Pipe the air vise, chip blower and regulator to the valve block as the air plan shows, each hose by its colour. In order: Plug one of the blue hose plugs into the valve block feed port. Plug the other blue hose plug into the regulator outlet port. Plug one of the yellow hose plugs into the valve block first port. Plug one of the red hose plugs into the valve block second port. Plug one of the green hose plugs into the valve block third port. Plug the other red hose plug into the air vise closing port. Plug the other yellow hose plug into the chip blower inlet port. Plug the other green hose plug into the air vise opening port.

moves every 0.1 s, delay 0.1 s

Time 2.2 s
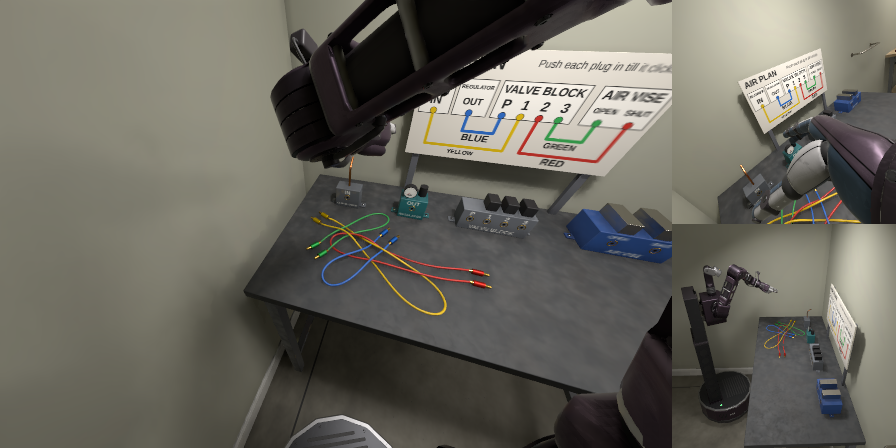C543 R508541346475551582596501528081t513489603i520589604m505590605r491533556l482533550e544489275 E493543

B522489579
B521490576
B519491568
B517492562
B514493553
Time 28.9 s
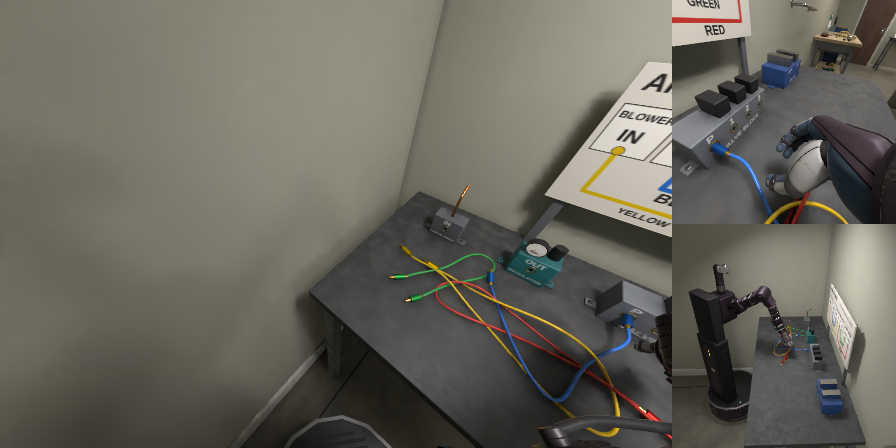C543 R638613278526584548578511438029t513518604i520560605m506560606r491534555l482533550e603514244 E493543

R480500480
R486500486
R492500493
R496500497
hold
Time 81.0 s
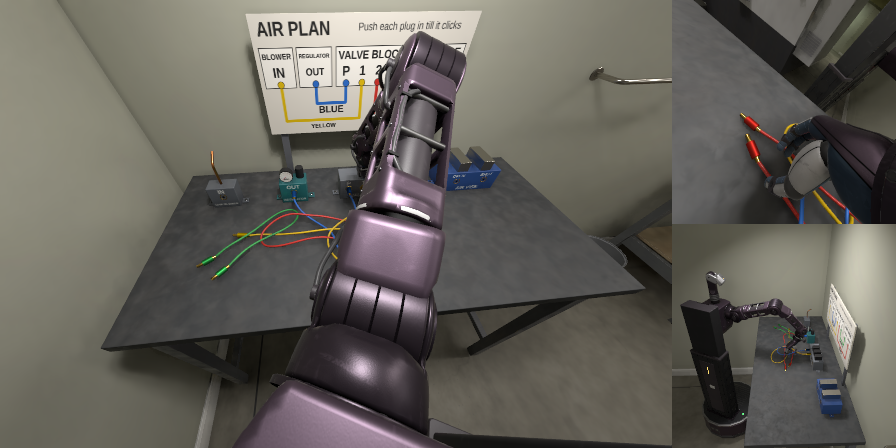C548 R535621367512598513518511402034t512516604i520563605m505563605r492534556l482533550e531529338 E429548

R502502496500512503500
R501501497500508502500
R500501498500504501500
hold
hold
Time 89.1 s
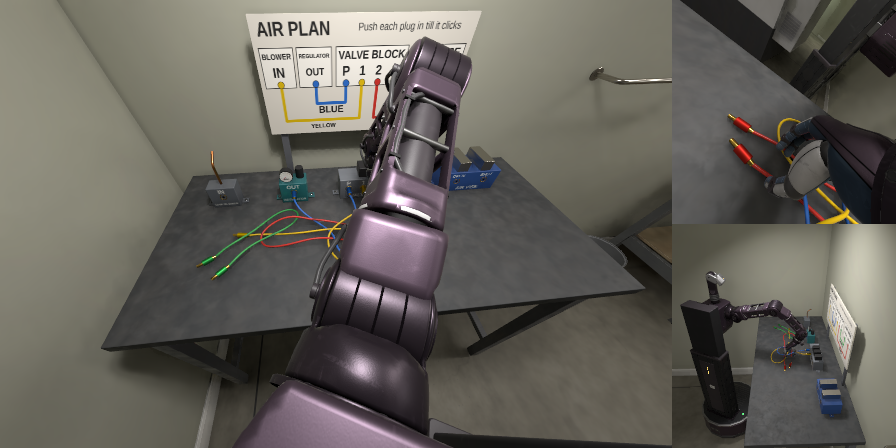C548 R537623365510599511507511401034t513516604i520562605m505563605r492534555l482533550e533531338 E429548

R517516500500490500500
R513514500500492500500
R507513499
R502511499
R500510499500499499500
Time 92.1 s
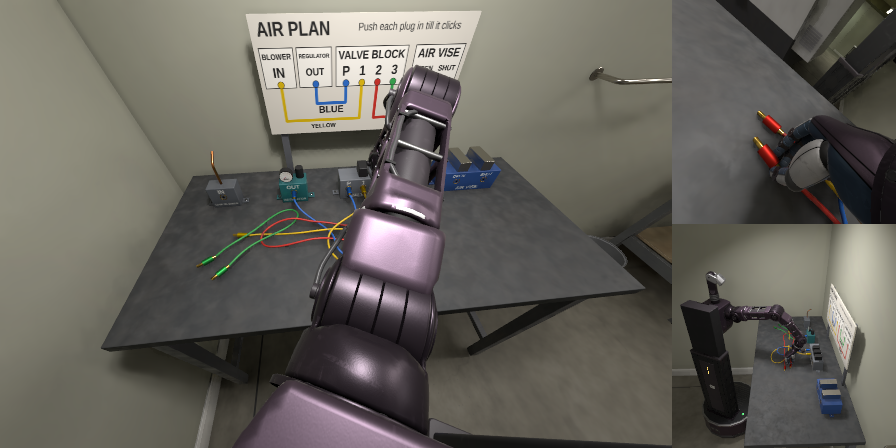C548 R544633365508599512520510403006t513528604i520551605m505543605r492534554l482533549e533537340 E429548

R500500499l501500498
R500501499r500500498
Rr500500498l500500498
Rr500500498l500500498
hold
Rr500500498l500500498
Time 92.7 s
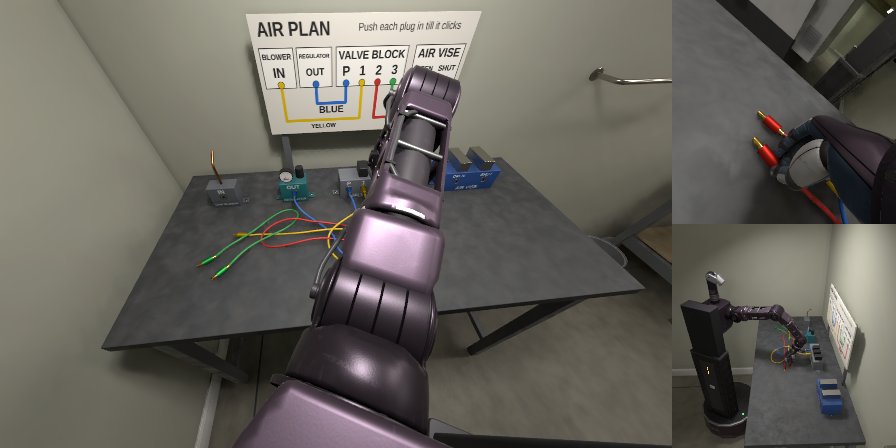C548 R544633365508599512520510403005t513529604i519551605m505543605r492533549l482533545e533537340 E429548

hold
hold
Rr500501499l500501499
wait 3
Rt502516494i500494498m499493496
Rt501505498i500501500m500504499r500500502l500500502
Rt500492500i500509501m500515500r500500505l500499503
R499501499t500487500i500511500m501519500l501499506
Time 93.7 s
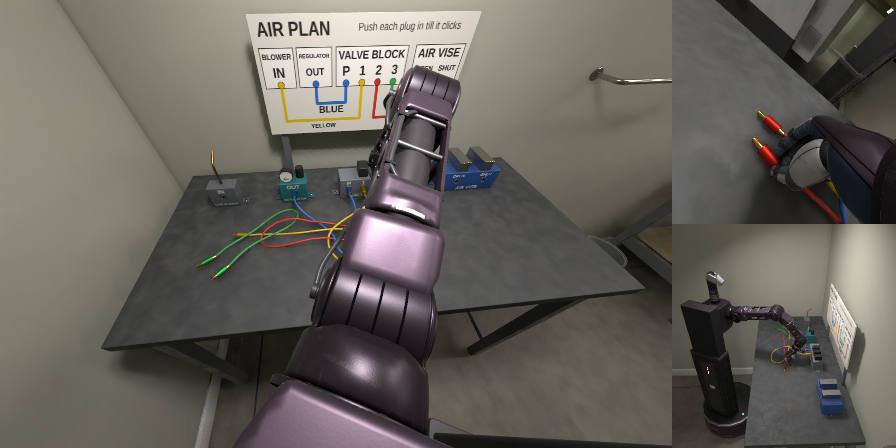C548 R544633365508599512520510403009t513529604i520554605m505548605r492534550l482533545e533537340 E429548

Rt500485501i500511500m501516500r500500503
Rt500491501i500506500m500511501r500500502
Rt500497500i500502500m500508501r500500502l500500501
hold
R499496499
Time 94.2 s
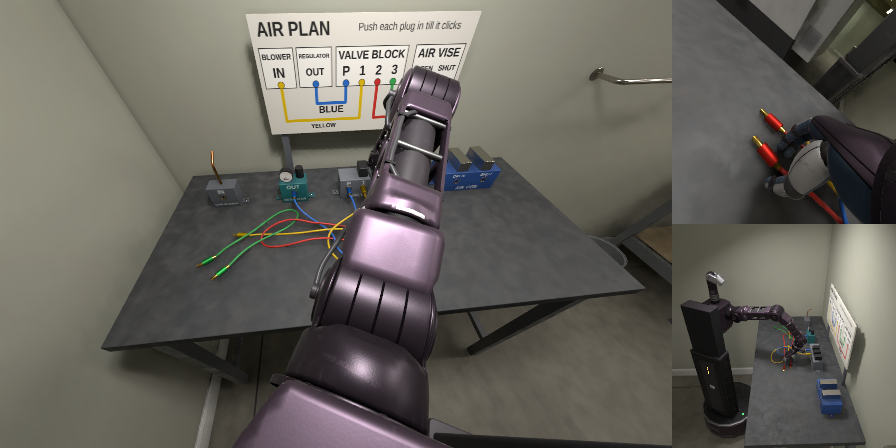C548 R544633365508599512520510403035t513516605i520563605m505562604r492534555l482533550e533537340 E429548

R499488499m500505501
R495481499m500501500
R488476497m500498500
R484478496m500496500
R485483496m500497500
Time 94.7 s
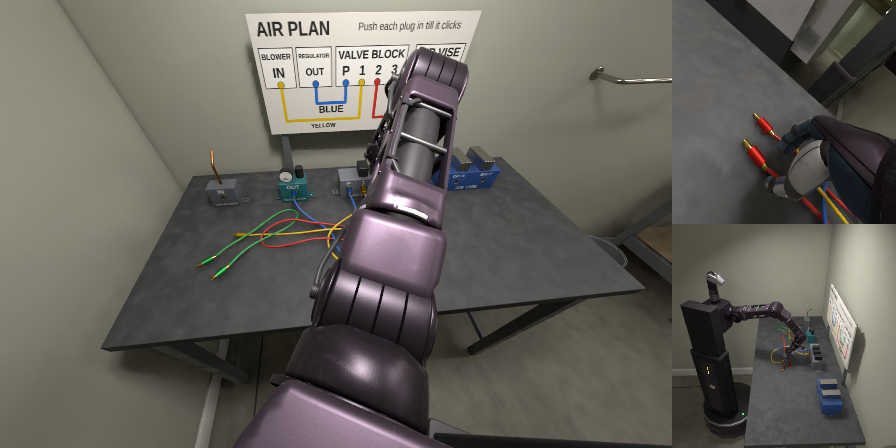C548 R540625365508599512520510403035t513516604i520563605m505564605r492534555l482533550e532530338 E429548

R489490497
R494495498
hold
hold
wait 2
R503503500500504500500t500502500i500499500m500499500
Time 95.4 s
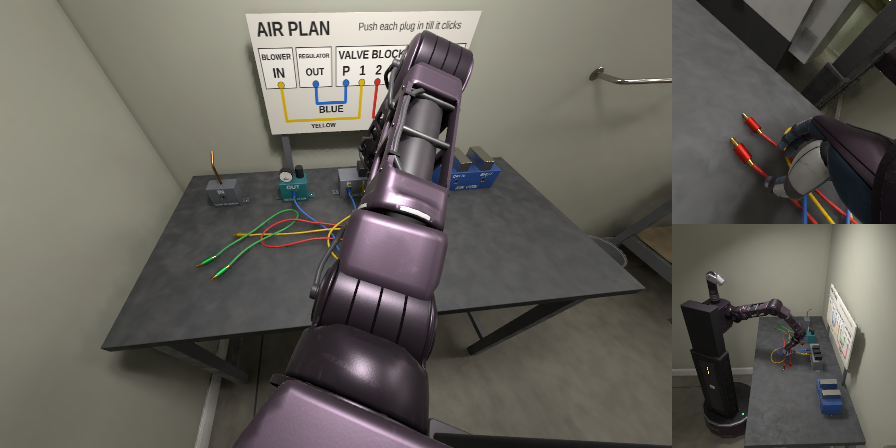C548 R538622364508599512520510403035t513516604i520563605m505563605r492534555l482533550e532528337 E429548

R506507501499507500500t500508499i500496500m500496499r500500499l500500499
R510511502497511499500t500503500i500499500m500498500r500500501l500501500
R513513503497513499500t501509499i500495500m500495499r500500499l500500499
R513513503497513499500t500501500i500498500m500499500r500500501l500500501
R511511502498511499500t500498500i500499500m500501500
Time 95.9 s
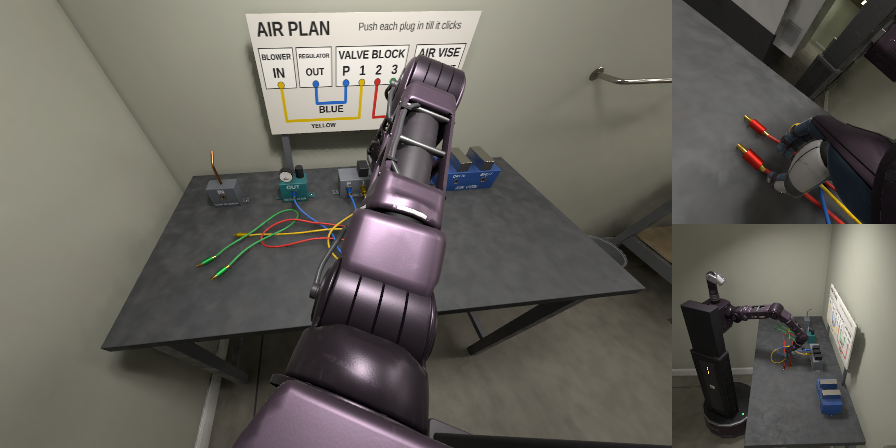C548 R544628365511599505500505400023t513523604i520559605m505558605r492534555l482533550e533536339 E429548

R507510500498508499500m500502501
R504510499499505499500
R502511499i500501500
R500510500
R499506499
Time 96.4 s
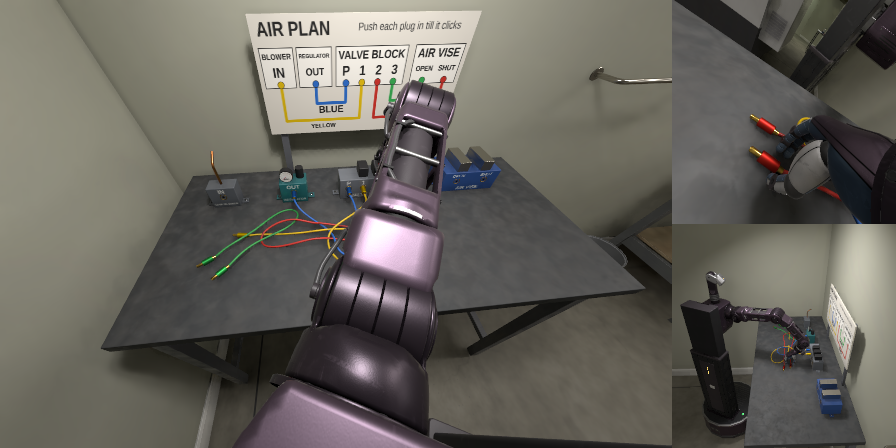C548 R545633365512599503494504400028t513519604i520560605m505560606r492534556l482533550e534543341 E429548

hold
hold
Rt500504500i500495500m500495500
hold
Ri500495500
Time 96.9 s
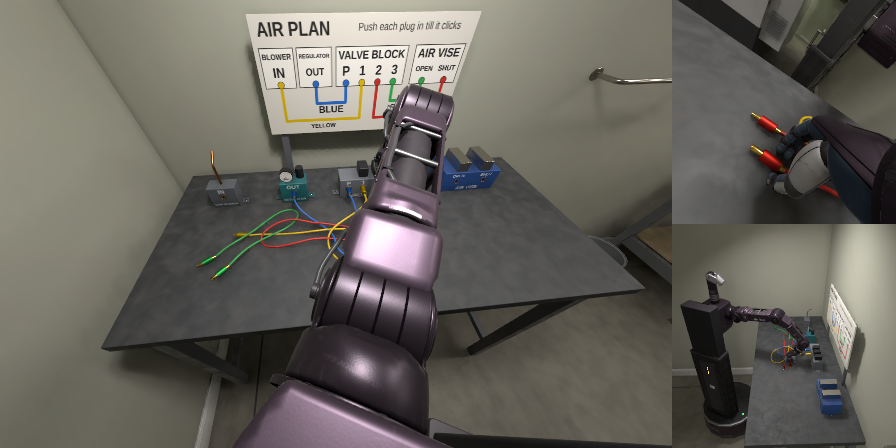C548 R545633365512599503494504400022t513522604i520557605m505556605r492534556l482533550e534543341 E429548

Rt500503500i500495500m500495500
Ri500495500m500496500
Rt500503500i500495500m500496500
Ri500495500m500496500
Rt500503501m500496501
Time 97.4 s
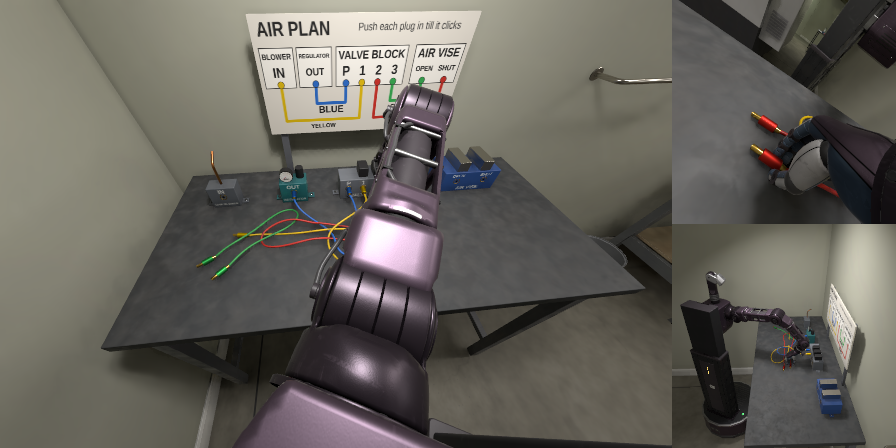C548 R545634365512599503494504400013t513525604i520551606m505550605r492534556l482533550e534543341 E429548

Rt500498500i500500499m500496500
Rm500495500
Rm500495500
Ri500501500m500497500
Rt500509499i499498500m500499499r500500499l500500499
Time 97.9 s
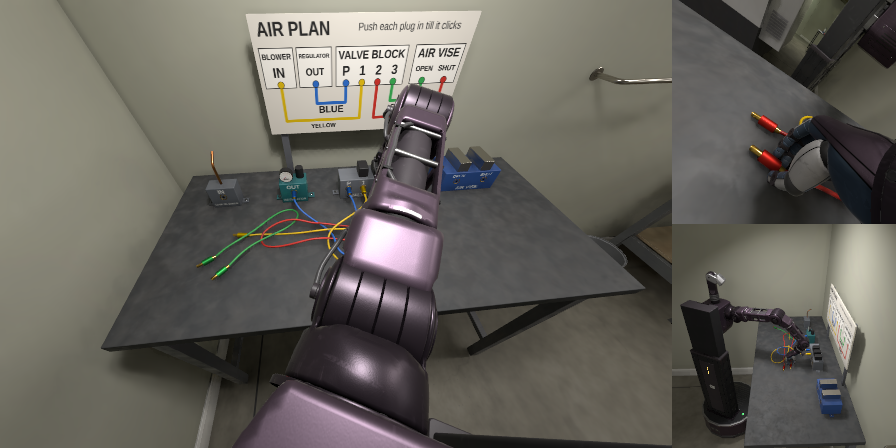C548 R545633365512599503494504400013t513522604i520551605m505545605r492534556l482533550e534543341 E429548

Rt501516496i499494498m500497497r500500497l501500498
Rt501521494i499492498m499494496
Ri499492497m499492496l501500498
Rr500500498l501500498
Rr500500498
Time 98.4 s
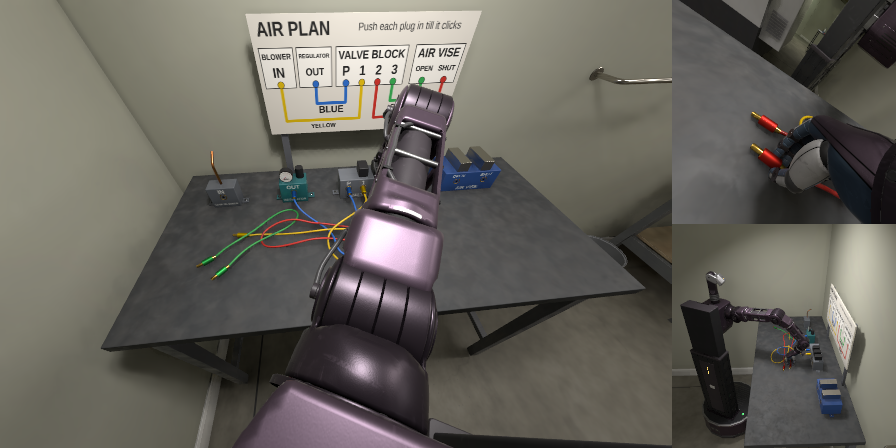C548 R545634365512599503494504400009t513526604i520550605m505546605r492534553l483533548e534543341 E429548

Ri499492497r500500498l500500498
hold
R499494500r500500498l500500498
R499483500500499500500
R498476499500495500500
R497477497500489500500t502518494m500491496r500501498l500501499
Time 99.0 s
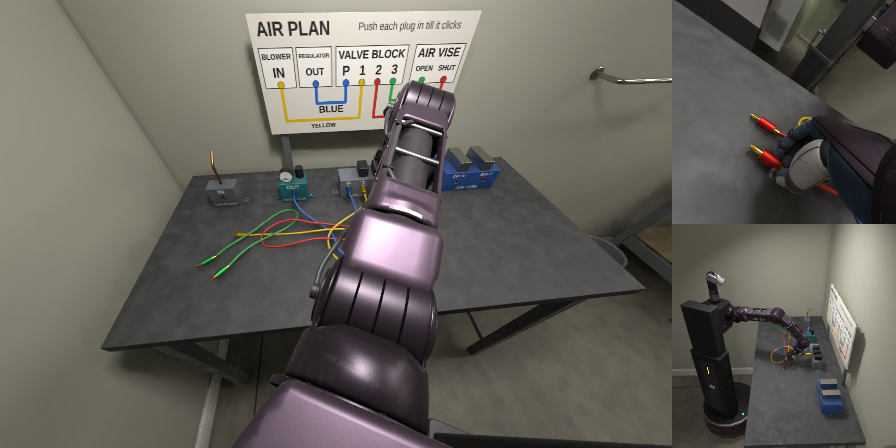C548 R545630366512599503495504400009t513526604i520549605m505546605r492534550l482533545e534539340 E429548

R497483497500483500500
R498491497500481500500
R498496497500480500500
R498498498501481500500i498491497r499501499l500501499
R498499498501480500500
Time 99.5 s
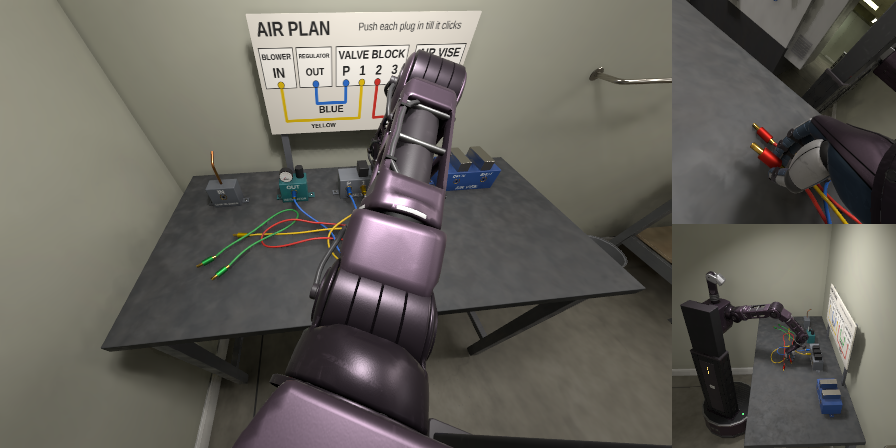C548 R544624365510599507525504403009t513526604i520549605m506546605r492535548l482534544e532531338 E429548

R498499498501480501500
R498499497500480501500
R498499497501481500500
R498499498501481500500
R498499498501482501500
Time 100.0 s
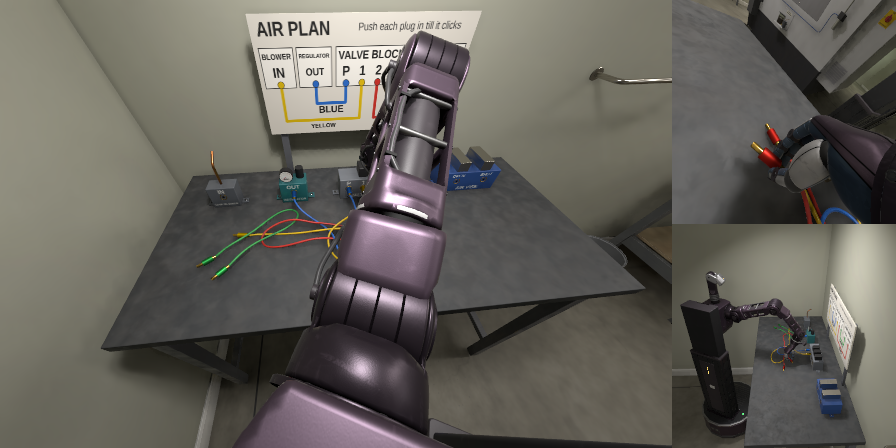C548 R544624364507599512556506418009t514526604i520549605m506545605r491535547l482535543e530526337 E429548

R499499498500485501500
R499499498500488500500
R499500499500492500500
R499499499
hold
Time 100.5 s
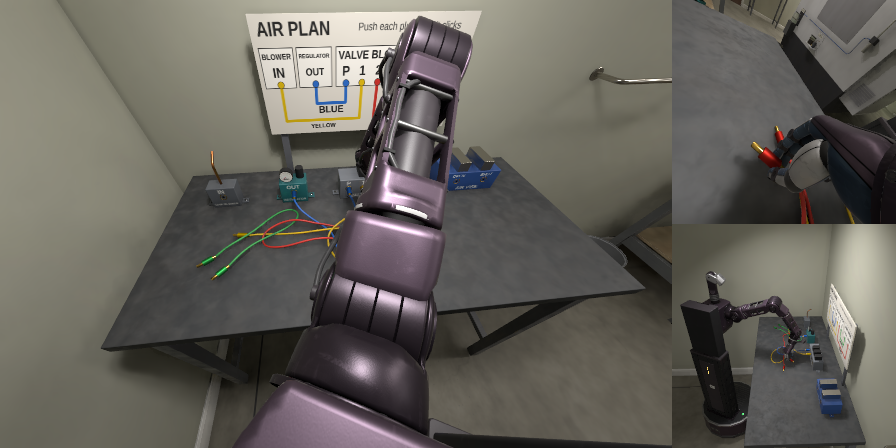C548 R543624364503599513573507432009t514526604i520549605m506545605r491535547l482535543e530524336 E429548

hold
hold
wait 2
R497500499 B499499500
R494500498 B496498500
R492500498 B493497500
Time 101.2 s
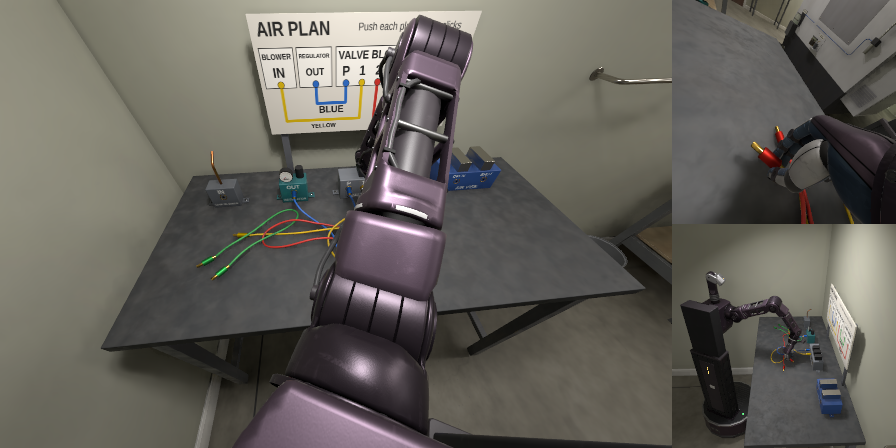C548 R543624364503599513573507432009t514526604i520549605m506545605r491535547l482535543e530524336 E429548

R490499498 B490496500
R488499498 B488495500
R486499497 B487494500
R485500497 B487494500
R484499498 B487494500
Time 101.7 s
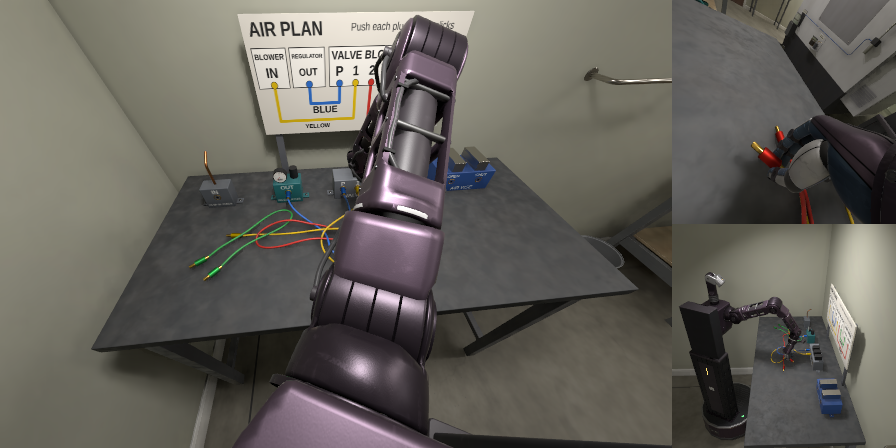C548 R537624363503599513573507432009t514526604i520549605m506545605r491535547l482535543e529524337 E429548

R485499498 B487494500
R486499497 B488495500
R489500498 B490496500
R492500498 B493497499
R494499499 B496498500
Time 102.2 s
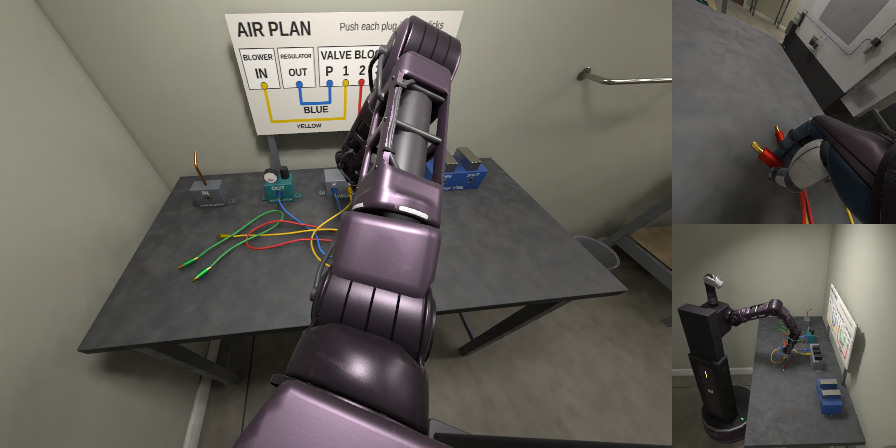C548 R530624363503599513573507432009t514526604i520549605m506545605r491535547l482535543e527525337 E429548

R496499499
hold
hold
hold
hold
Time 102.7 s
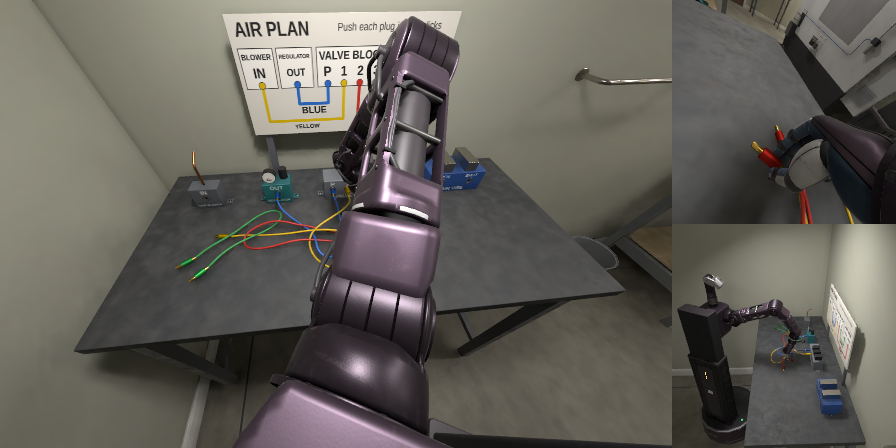C548 R529624363503599513573507432009t514526604i520549605m506545605r491535547l482535543e526525337 E429548

R499499499500496500500
R499498498500492500500
R499497498500487500500
R499496498501483501500
R498496498501481501500
R498495497500480501500
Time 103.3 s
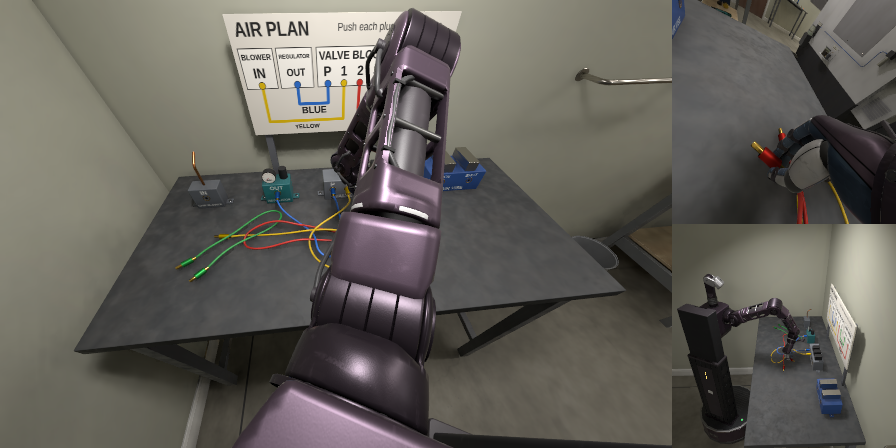C548 R529623363499599514585508447009t514526604i520549605m506545605r491535547l482535543e525521336 E429548

R498495498500480501500
R499496498500480501500
R499496498501480500500
R499496498501480500500
R498496498500480501500
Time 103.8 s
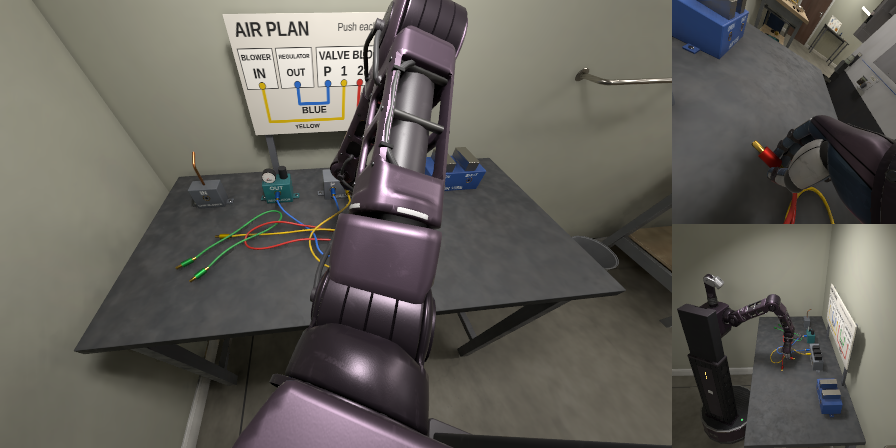C548 R528621362494599513598509480009t514526604i520549605m506545605r491535547l482535543e524516333 E429548

R499496499500481501500
R498500504500482501500
R497505511500484501500
R497510521500489500500
R497512527
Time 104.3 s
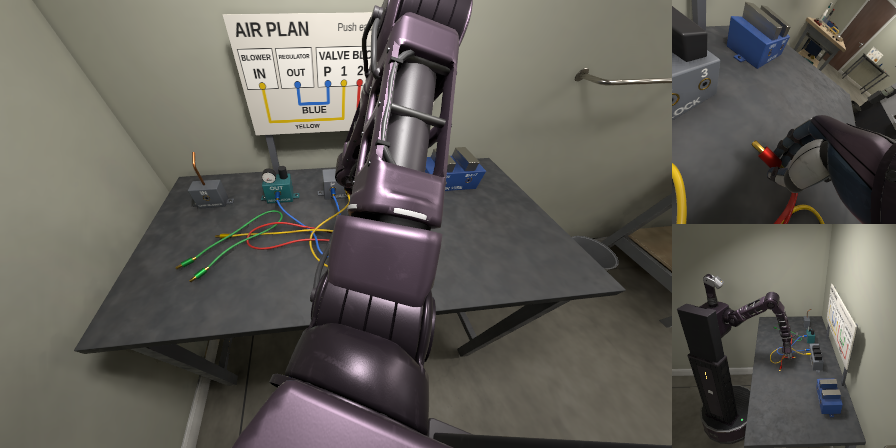C548 R527621365488599510599511511009t514526604i520549605m506545605r491535547l482535543e524516334 E429548

R497509527
R497504522
R498500512
R499499504
hold
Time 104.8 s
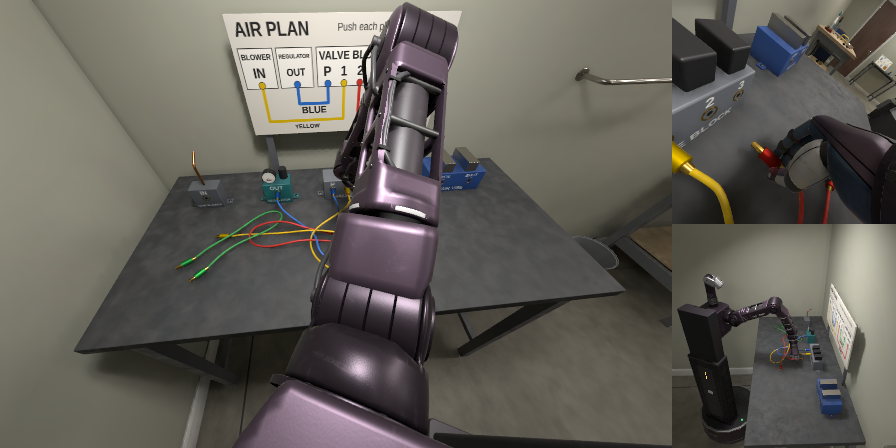C548 R526625376488599510599510512009t514526604i520549605m506545605r491535547l482535543e524522336 E429548

hold
hold
R499499499
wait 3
R499499508499499500500
R498499516499497500500
R497499521499496500500
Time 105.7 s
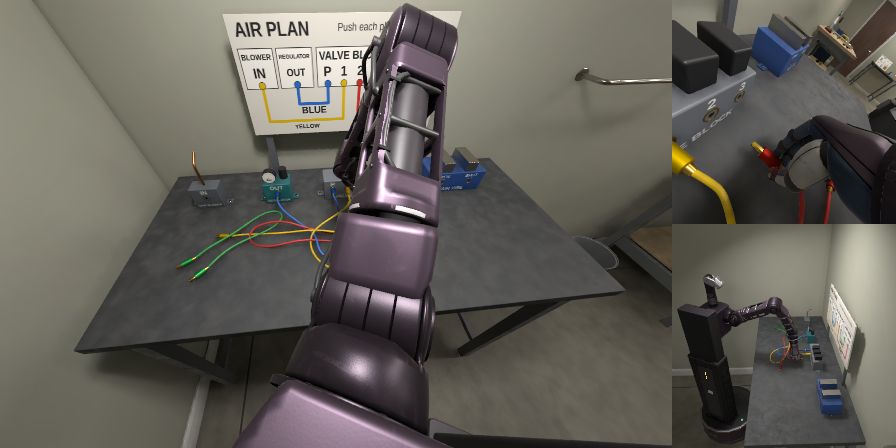C548 R526624378488599509599510513009t514526604i520549605m506545605r491535547l482535543e525523337 E429548

R497499522499496500500
R497499521499496500500
R497499518499497500500
R498499512
R499499507500499500500
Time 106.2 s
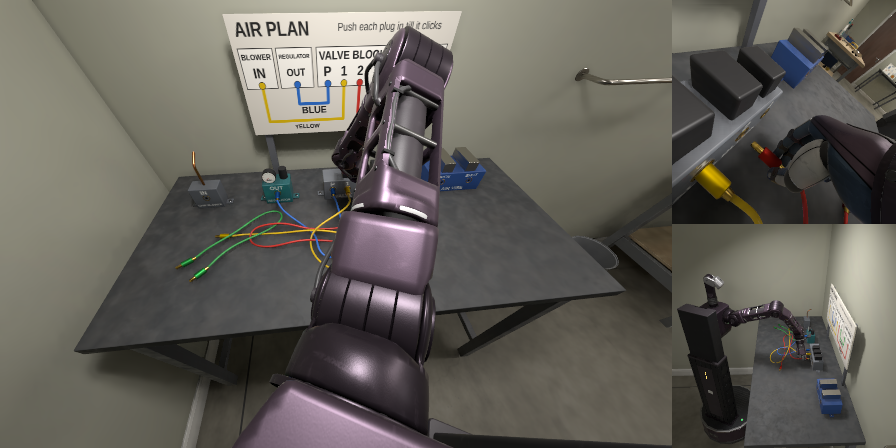C548 R525624388488599506598511519009t514526604i520549605m506545605r491535547l482535543e526529339 E429548

R499499505
R499499505
R499500504
R499500503
R499499502
